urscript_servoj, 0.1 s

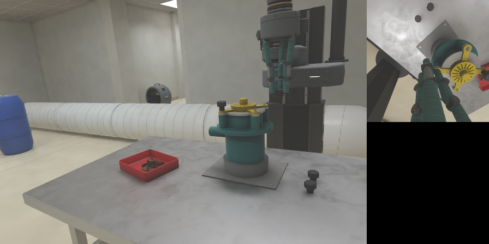R joints 7 -21 6 127 -14 55 -93, 467 43 1010, 0 0 -100, 100 3 0, 25. Torso joints 777. Camera 1204 192 1104, -81 -54 -23, -54 84 -9
servoj([0.1234, -0.3632, 0.0965, 2.2151, -0.2525, 0.9660, -1.6155])
rq_move(205)
set_torso([0.777])

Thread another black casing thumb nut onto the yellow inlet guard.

servoj([0.2590, -0.4478, 0.1096, 2.1653, -0.2724, 1.0207, -2.1116])
rq_move(223)
